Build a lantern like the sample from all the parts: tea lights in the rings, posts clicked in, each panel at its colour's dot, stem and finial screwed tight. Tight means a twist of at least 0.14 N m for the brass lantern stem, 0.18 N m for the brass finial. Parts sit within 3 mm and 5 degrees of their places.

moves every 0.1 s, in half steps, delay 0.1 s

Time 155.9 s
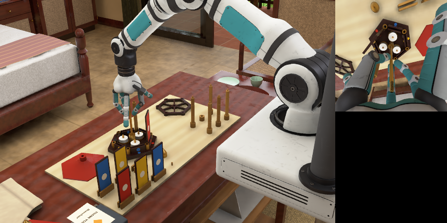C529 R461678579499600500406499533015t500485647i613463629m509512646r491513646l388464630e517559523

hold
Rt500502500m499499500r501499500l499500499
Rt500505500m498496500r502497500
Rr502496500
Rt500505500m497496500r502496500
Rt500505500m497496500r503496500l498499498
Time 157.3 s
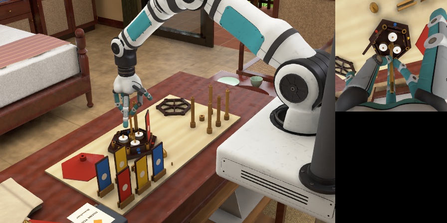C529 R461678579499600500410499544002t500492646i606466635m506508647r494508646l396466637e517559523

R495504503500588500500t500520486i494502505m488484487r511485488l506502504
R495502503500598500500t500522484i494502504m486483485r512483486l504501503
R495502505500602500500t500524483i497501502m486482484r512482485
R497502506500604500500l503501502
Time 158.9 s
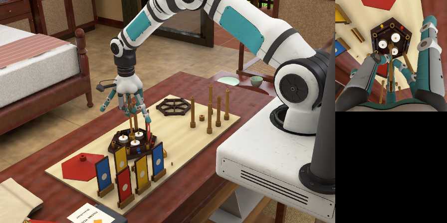C529 R461678579500600501548500588011t500486646i599468641m509511646r491511646l402468641e517559522

Rt500487500i507498495m506510500r493510500
Rt500492500i512496490
Rr497504500
Rl496499497
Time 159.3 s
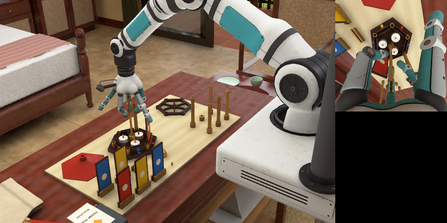C529 R461678579500600501548500588034t500475646i608465634m514520646r485520646l394465635e517559522

Rt500500501l496499497
Ri504499496l496499497
Rl496499496
Rl496499496
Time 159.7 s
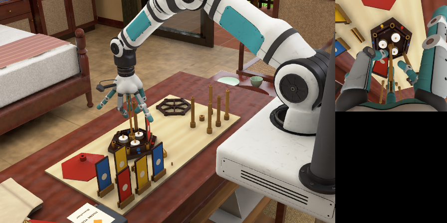C529 R461678579500600501548500588035t500474647i610464632m515520646r485520646l391465633e517559522

Ri504499496
Rl498499498
R497504504500502500500
R495506503505502497500
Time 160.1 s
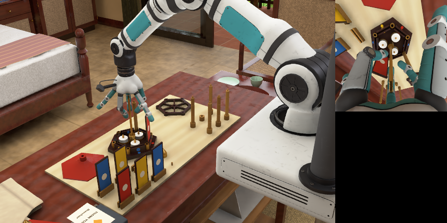C529 R461678579500600501548500587035t500475647i610465632m515520646r485520646l387463629e517559522

R496506501509502494500
R496508499514502490500
R494510499518502489500
R494512499520500490500
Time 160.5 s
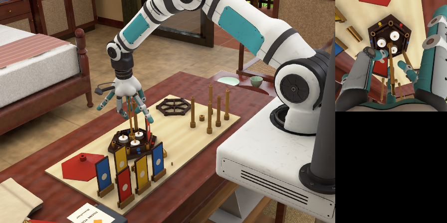C529 R461679579506599511549488586035t500475647i610465632m515521646r485520646l387463629e515559520

R494512499521500488500
R496510499521500488500
R494510501521500488500
R496510501520500490500
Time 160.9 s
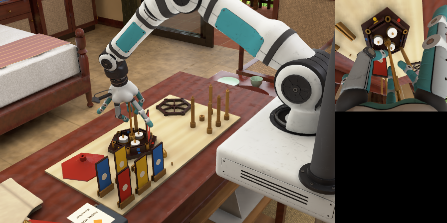C529 R461680578515595526548470583035t500475647i610465632m515521646r485520646l387463629e511560516

R494512499520500490500
R494512499521500488500
R496512499519500487500
R496512501519500487500
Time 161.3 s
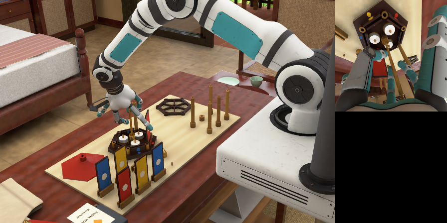C529 R461682578522590538545456578035t500475647i610465632m515521646r485520646l387463629e508561513

R496518501518500489500
R496538501511500494500
R497556504505500497500
R497562504
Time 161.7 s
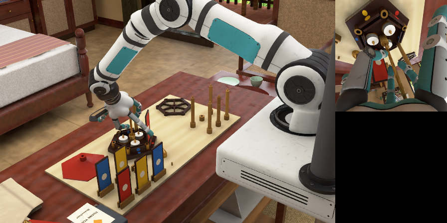C529 R461687578527584547542446573035t500475647i610465632m515521646r485520646l387463629e504566511

R495562503
R495556503
R497550504
R497538504
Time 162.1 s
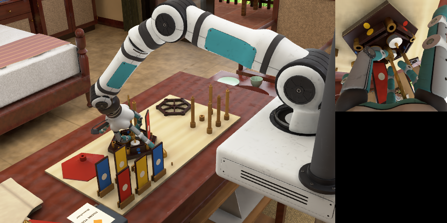C529 R461699578528584547541445573035t500475647i610465632m515521646r485520646l387463629e501576512

R497526504
R495514503
hold
hold
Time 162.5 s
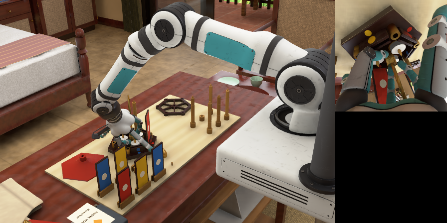C529 R460703578527584547542446573033t500476646i610465632m515521646r485520646l387463629e500580513

Rt500500501i502499498
Rt500504500m498497500r502498500
Rt500505500r503497500
Rt500505500
Rm497496500r503496500
Rt500499500m499498500r499500500
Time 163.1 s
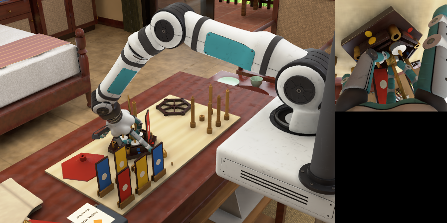C529 R460703578527584547542445573027t500480647i611464631m513518647r487519647l387463629e500580513

Rt500508496m496495497r504495497l502501502
Rt500518490i499500501m492489492r509488492l506502505
Rt500522487i495501504m489486490r512484490
Rt500517490i493502506m491488492r509487492l506502505
Ri493502506m490488492r510487491l506502505
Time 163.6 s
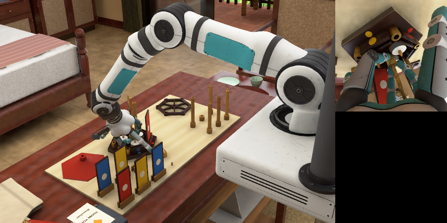C529 R460704578527584547542446573023t500484645i608465634m513517646r487517646l392465633e500580513

Ri494502505l506502505
Rl506502504
Ri497501502l506502504
R497502506502510498500t500515492l506502504
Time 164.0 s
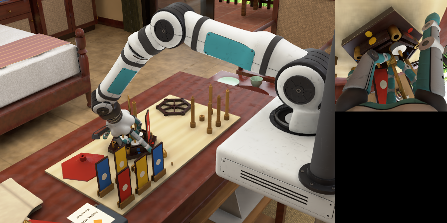C529 R460704578527584547542446573023t500484645i601467639m513517646r487517646l399467639e500580513

R497502506502524498500t500517490m488487491r511485490l507502504
R495502507502532498500t500519488m486486489r512483488l507502504
R494504509500534500500t500521486m484485487r513482487
R495502507500534500500r513481487l505502502
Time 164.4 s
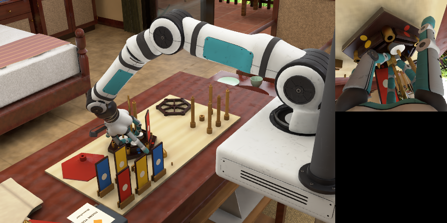C529 R460703578535584542554445564022t500484645i597468642m514516646r488517646l407470643e499584513

R495502507502534498500m483485487
R495504507502524498500t500519488r514481486
hold
R497504506502504498500m481486487
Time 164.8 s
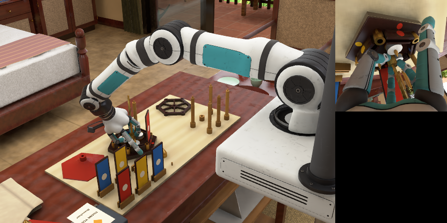C529 R460703578542584534565446553021t500485644i597468642m515515646r488517646l411471645e499592514

hold
Rt500517490m484485488r513483488
Rt500508496i501500499m492494495r506492495
Rt500499500i501500500m499500500r500499500
Ri501500500m500501500r499500500
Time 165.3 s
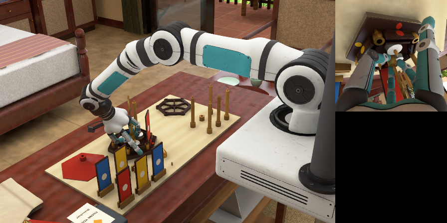C529 R460703578543584534566446552022t500485645i596469642m515515646r488517646l411471645e499593515

Rr499501500
Rt500500499m500501499
Rt500498499i501499499m500502499r499502499l498499499
Rt500497500m501503500
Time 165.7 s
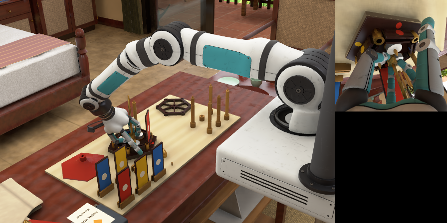C529 R460703578543584534566445552026t500482645i595469643m517516646r487519647l411471645e499593514

Rt500497500m501503500r499502500
R495504505i503499498m500501500
Rm499499500
R495504503500490500500
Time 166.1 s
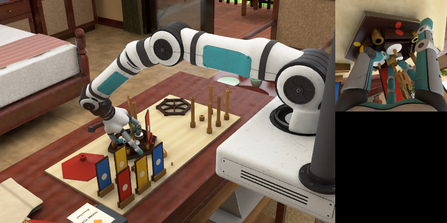C529 R460703578543583534566445551031t500479645i595469643m517519646r486520646l409470644e499593515

R497506504500476500500t500498501i509497494m499500500l491497495
R498504502500468500500i510497493
R500504502500466500500i507498495l492497495
R500506500498466500500t500498501i504499497l496499498
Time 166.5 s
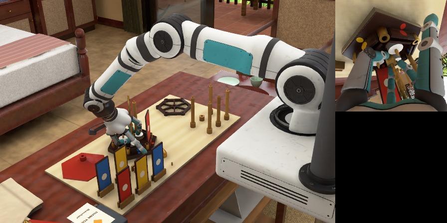C529 R460703578536583542555445562031t500478645i602467639m516518646r486520646l402468640e499587514

R500506500498468500500t500498501
R498504502500476500500
hold
R497506504t500498501
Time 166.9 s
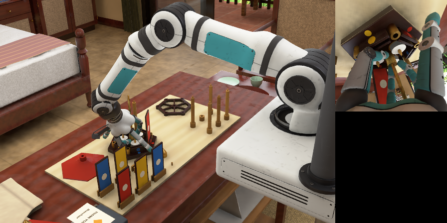C529 R461703578527584548541445573032t500477646i602467638m516519646r486520646l399467639e500580513

Rt500497502i507498494m499502501l489496491
Rt500501501i511497491m497499501r501497500l488496490
Rt500503501m497498501r502496501
Rt500505500m497496500r502496500
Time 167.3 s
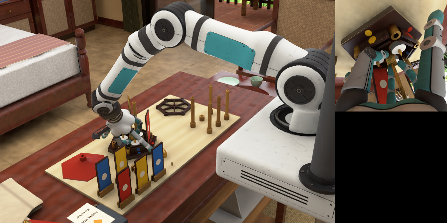C529 R461703578527584547542446573029t500478647i609465633m514519647r487519647l389464630e500580513

Rt500505500m496496500r503496500
Rt500500499m499499500
Rt500508496i500500499m495494496r505494496l501500501
Rt500517490i498501502m491487491r509487491l503501503
Rt500525484i495501504m486481486r513481486l506502505
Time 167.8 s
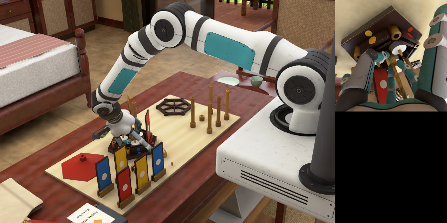C529 R461703578527584548542445573024t500480646i610464631m513517647r488516647l388463629e500580513

Ri494502505r513482487l506502505
Rt500522486i493502505r514482487l506502505
Ri494502505m486482486r514482486l506502505
Ri494502504l506502504
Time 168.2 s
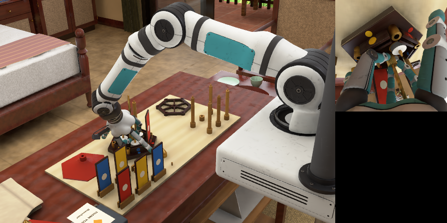C529 R461704578527584547542446573022t500483645i605466636m512516646r488516646l394465634e500580513

Rt500521487i494502504l506502504
Ri497501502l506502504
R495502503502504498500i496501502m485482486l507502504
R495502505502518498500l507502504
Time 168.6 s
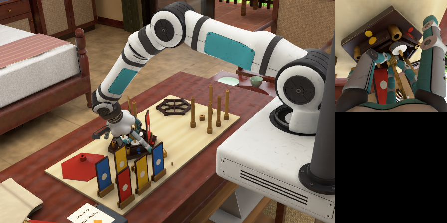C529 R461704578527584547542446573022t500483645i598468641m512516646r488516646l401468639e500580513

R495502507500528498500l507502504
R493502507500532498500i496501502r514482486l505502503
R493502505502534498500
R495504507502534498500t500519488i496501502m484485487r514480485l503501501
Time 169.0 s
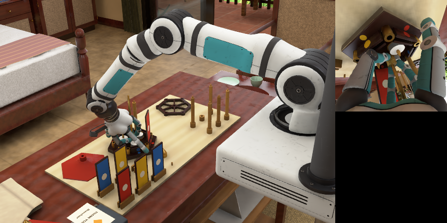C529 R460703578535584541554446565021t500484644i594469643m513514646r489517647l408470644e499586514

R495504507502530498500
R495502505502518498500t500518489i498501501m481486486r512477484
hold
hold
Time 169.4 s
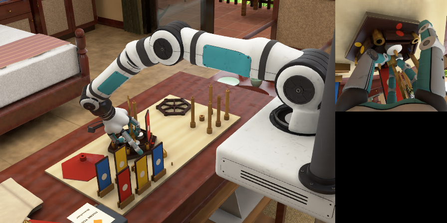C529 R460703578543584534566446552021t500485644i591470645m514514646r490518647l412471645e499593515

Ri498501500m480487486
Rt500516491m484486488r511479486
Rt500507496i501500500m492494495r505490494
Rt500499500m500499500r500501500
Rm500501500
Rm500501500r500501500
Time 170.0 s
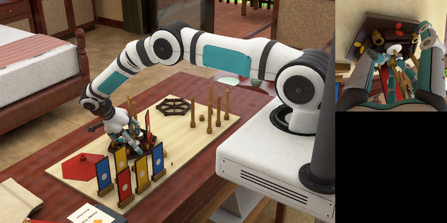C529 R460703578543584534566445552023t500483644i591471645m515514646r490519647l412471645e499593515

Rt500500499r499500499
Rt500499499i501499499m500502499r498501499l498499499
Rt500497499m501504499r497503499
Rt500497500
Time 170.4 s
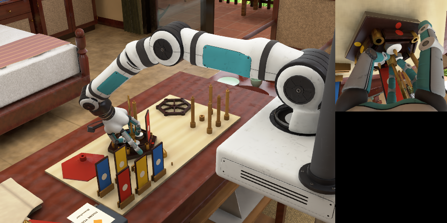C529 R460703578543583534565445552027t500481644i591470645m516516646r488520647l411471645e499593514

Rr499502500
Rt500498501i509497495m500502500r499500500l491497495
R495502503500490500500t500498502i512497493m499501501l488496493
R494498499498476500500t500498502i510497494l490497494
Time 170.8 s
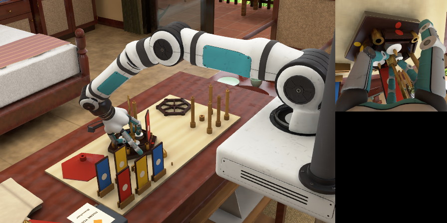C529 R460703578543583534565445552032t500479644i593469643m517519646r487523646l408470643e499593514

R496494499498468500500t500498501l494498497
R498492502500466500500i506498495m499500500r499499500l493498496
R500496500500466500500t500498500i508498494m499501500l492498494
R500502500500468500500i508497493r499499500l492498494
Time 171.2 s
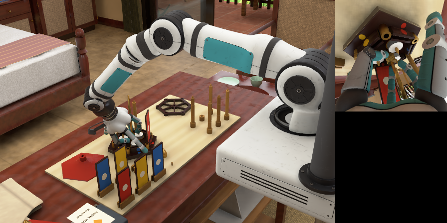C529 R460701578534583544551445566034t500476646i605466636m516520647r486522647l395466636e500581513

R500504502500478500500t500499501l496499496
Ri502499498r500499500l495498495
Ri504499496l496499496
Ri504499496m499500500l495498495
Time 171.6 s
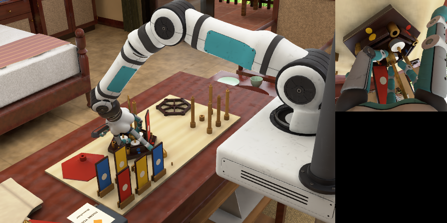C529 R460701577527583548541445572035t500475647i609464633m515520647r485521647l392465634e500578512

Rt500504500i503499497m497497500r502497500
Rt500505500m497496500r503496500
Rt500505500m497496500r503496500
Rt500505500m497495500r503496500
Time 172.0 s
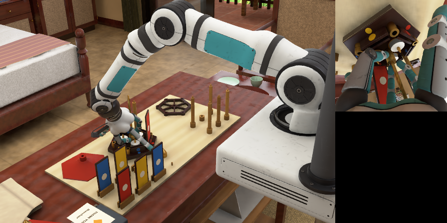C529 R460701577528583548542445572028t500479647i610464631m513518647r487518647l391464632e500578512

Rt500505500m497496500r503496500
Rt500506500m497495500r503496500
Rt500500499m497495500r503496500
Rm500499500r503495500
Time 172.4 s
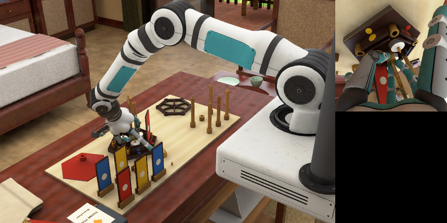C529 R460701577528583548542445572018t500483648i611464631m510514647r490514647l391464632e500578512

Rm500500499r503495500
Rr504495500
Rr504494499
Rt500507497i501500499m496494497r505494496l497499497
Rt500516491i499500501m491487492r509487489l500500499
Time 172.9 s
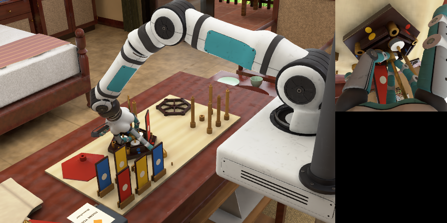C529 R460700577528583548542445572016t500481646i611464631m510513647r492511649l391464632e500578512

R495508503t500523485i496501504m487482486r513481483l503501503
R495512503t500522485i494502505m487482486r514480483l505502504
R495518503t500520487i493502505l505502504
R495524503i494502505m486482486l505502503
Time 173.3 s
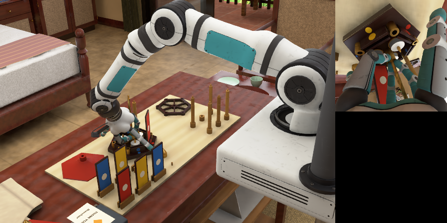C529 R460701577528583548542444572011t500486644i605466636m508512646r493511647l396466637e500579512

R495532503i494502504l506502504
R495534505498510502500i494502504m487481486r514480484l506502504
R495532507498526502500i496502503l507502504
R494532509498534502500i496502502
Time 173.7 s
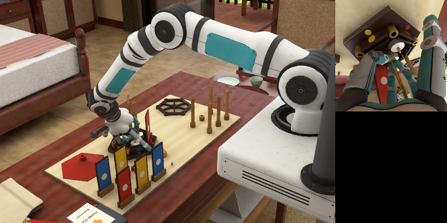C529 R460701577530583547546444569012t500488643i598468641m508513647r493513647l402468641e500580512

R494532509498536502500
R496530509498538502500l504501502
R496532509496538501500i496501502l504501502
R496532511496538501500i495501502
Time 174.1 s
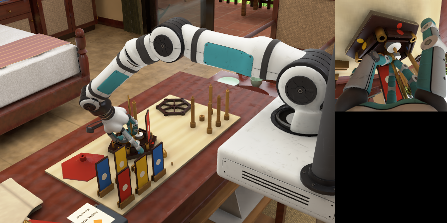C529 R459701578543583536565444552011t500491641i594470643m508512646r493515648l408470644e498593514

R496532511498536502500
R496532511498526502500
hold
R499520506496498501500
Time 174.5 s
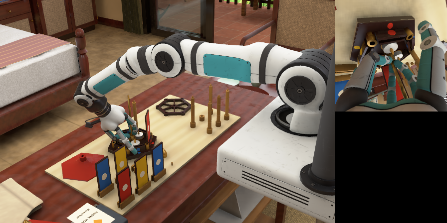C529 R459701578549583528573444539011t500491641i590471645m508513647r492515648l410470645e499602515

R501504504496488501500
R501500504498490500500
R499500504
hold
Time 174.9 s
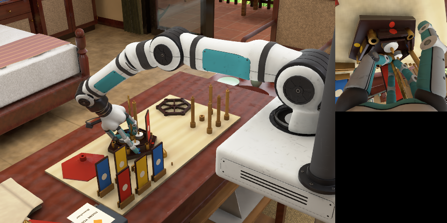C529 R459701578547583530571445544010t500489642i590471645m508511647r492513648l410470645e499596515

Ri499500501m488483486r515480484l501501500
Rt500514491m489484488r514482486
Rt500507496i499500500m495493495r507491495l501500500
R499500506t500500499i500500499m500501500r499500500l499499500
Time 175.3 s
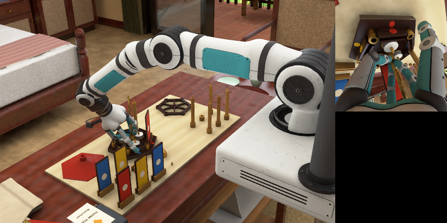C529 R459701578546584529571445544010t500489642i589471645m508511647r492512648l411471645e499596515

Rt500499500i501500499
R497500506t500502499m499500500r500500499
R499492506t500502499m499500500r501500500
R499478506t500502499m500501500r500501500
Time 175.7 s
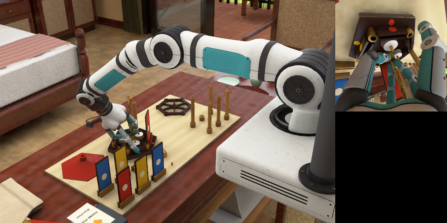C529 R460699578547583529571445544014t500485644i590471644m509512647r491513648l410470645e499594515

R499456508t500499498m502504499r497504500
R497440506t500490501i509497495m506509499r494508499l490497494
R497432506497500506500t500488503i513496493r494508499l484495490
R497432504492500511500i517495490l484495489
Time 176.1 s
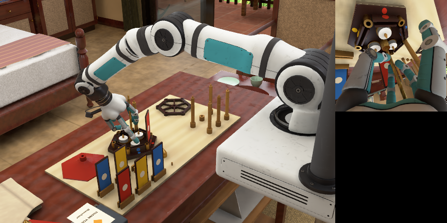C529 R460686578545584529572446545028t500478644i597468641m513518646r487518647l402468641e501582515

R499434506487500518500l488496491
R501440506483500523500t500499502i510497492r499501500l492498493
R502444509483500527500l494498495
R501448506480500529500t500500501
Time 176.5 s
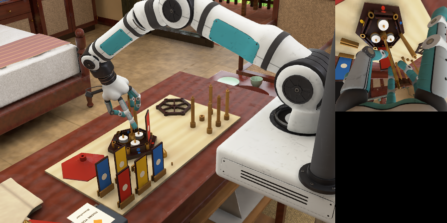C529 R461674578533592521578461549035t500475646i609465632m515520646r485521647l390464632e506569515

R501448506480502529500i504499496
R502448509481502527500
R502452509483500525500
R501460506485500524500
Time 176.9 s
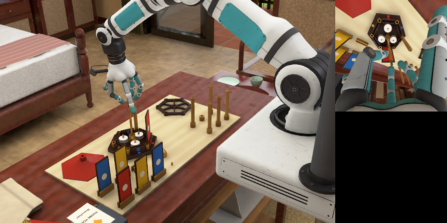C529 R461660579510599506584488553035t500475647i610465632m515521646r485521647l387463629e518552517

R499470506489500516500i504498496
R499482506492500511500
R497494504495500505500i503499497
R497500504i500500499
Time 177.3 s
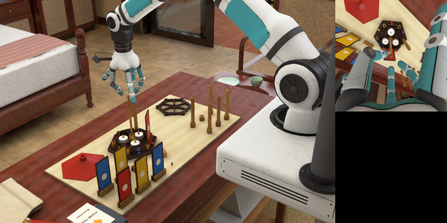C529 R461655579500600501585499553035t500475647i613463629m515521646r485521647l387463629e521549518

hold
hold
R506496509t500501500i501500500r501499500
R519488516t500504500m498497501r503496500
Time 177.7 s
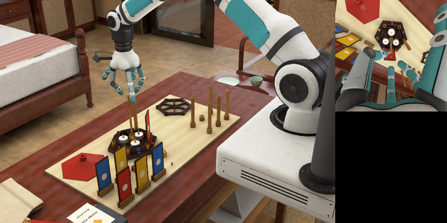C529 R461655579500600500585500553035t500475647i612464629m515521646r485521647l387463629e522548518

R542494528
R562506538t500501500i499500501m500499500r501499500
R577518547498498500500t500505498i498500501m498497498r502496498
R584524552t500501500i499500500m499498500r500499500
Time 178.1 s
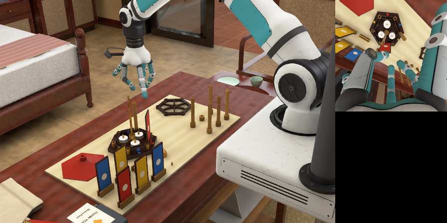C529 R475655586500600500584500554028t500479647i612463630m514518646r487518647l387463629e528545521

R586530552i500500499m499499500
R586534552
R586538552i501500500
R584540550i500500501
